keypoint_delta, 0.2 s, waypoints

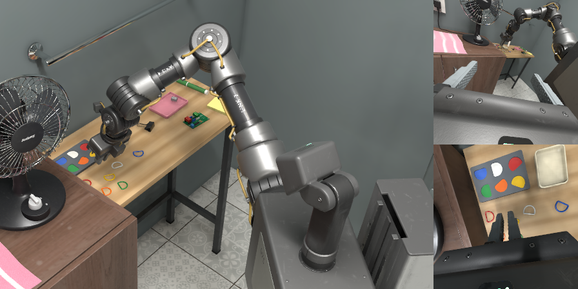R -227 1183 1289, -30 92 25, 65 1 76, 10. L -51 1042 636, -23 10 97, 96 -11 24, 110. Camera 1252, 5 65 76, 100 -8 0

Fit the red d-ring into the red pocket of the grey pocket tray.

R501508501 L500508500
